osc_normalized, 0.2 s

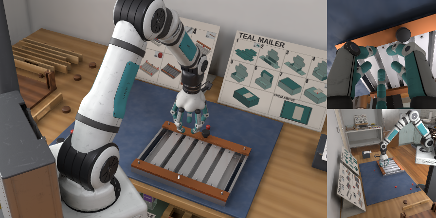R 516 244 896, 1 0 -100, -60 -80 0, 44, tips 0 -30 147, 28 -10 146, 17 24 146, -18 24 146, -29 -9 146. Base. Camera -183 -720 1833, 42 69 -59, 87 -50 4

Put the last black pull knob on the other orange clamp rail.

[-0.271, 0.137, 0.001, -0.003, -0.004, 0.437, 0.45, 0.000, 0.000, 0.000, 0.000, 0.000, 0.000, 0.000, 0.000, 0.000, 0.000, 0.000, 0.000, 0.000, 0.000, 0.000, 0.000, 0.000, 0.000]
